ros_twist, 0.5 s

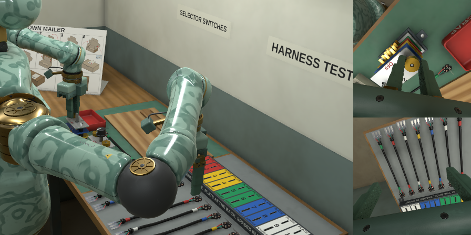R 380 -321 234, 0 0 -100, 0 100 0, 110. L 334 343 119, -1 0 -100, 79 61 0, 23. Base. Camera -77 -1044 764, 47 78 -41, 87 -49 6

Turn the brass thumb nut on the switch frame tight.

right_twist: {linear: {x: 0.000, y: 0.000, z: 0.000}, angular: {x: 0.00, y: 0.00, z: 0.00}}
right_gripper: {position: 0.110}
left_twist: {linear: {x: 0.000, y: 0.001, z: 0.000}, angular: {x: -0.02, y: -0.01, z: -2.20}}
left_gripper: {position: 0.017}
cmd_vel: {linear: {x: 0.000, y: 0.000}, angular: {z: 0.000}}
